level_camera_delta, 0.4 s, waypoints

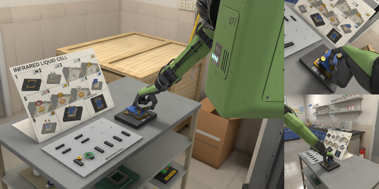R 54 613 1143, 0 100 0, -91 0 42, 1, tips 8 35 106, 28 57 108, 6 45 69, -10 41 62. Base. Camera 658, 3 42 91, 100 -7 0

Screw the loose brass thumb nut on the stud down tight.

R500500500500500500499t507506498i496494498m500500499r500500500 B500500500
